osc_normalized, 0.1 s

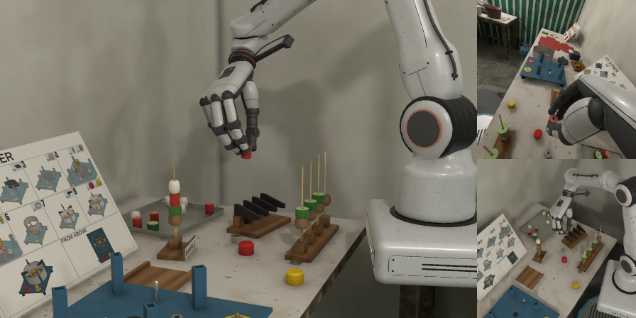R 451 -142 244, -25 16 -96, 53 85 1, 15, tips 21 48 177, 34 85 178, 9 84 178, -14 58 86, -31 57 79. Base. Camera 278 1291 522, 13 -97 -21, -99 -13 0

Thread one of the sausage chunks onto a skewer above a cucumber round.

[-0.138, 0.048, 0.018, -0.001, 0.002, 0.080, 0.99, 0.000, 0.000, 0.000, 0.000, 0.000, 0.000, 0.000, 0.000, 0.000, 0.000, 0.000, 0.000, 0.000, 0.000, 0.000, 0.000, 0.000, 0.000]
